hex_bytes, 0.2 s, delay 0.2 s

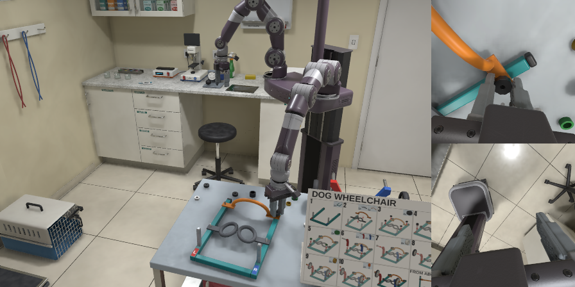R 24 563 1933, 0 100 0, -47 0 88, 94. L 221 850 1106, -1 100 1, 92 0 40, 26. Base. Camera 898, -1 44 90, 100 2 0

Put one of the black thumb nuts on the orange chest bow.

8008008008008008000008018048027FC7F3AD5910800800800
